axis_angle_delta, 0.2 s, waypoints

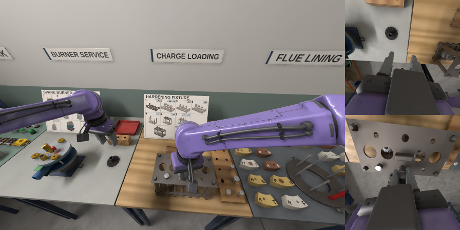R 332 -27 1040, 0 0 -100, 27 -96 0, 23. L 441 310 1067, 0 0 -100, -12 -99 0, 47. Base. Camera 136 6 1483, 77 5 -63, 7 -100 0

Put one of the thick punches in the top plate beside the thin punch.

right position: -0.1 0.0 -2.1; rotation: 0.72 -0.70 -0.03 0.1; gripper: 0.0
left position: 0.0 0.0 0.0
base: 0.0 0.0 0.0
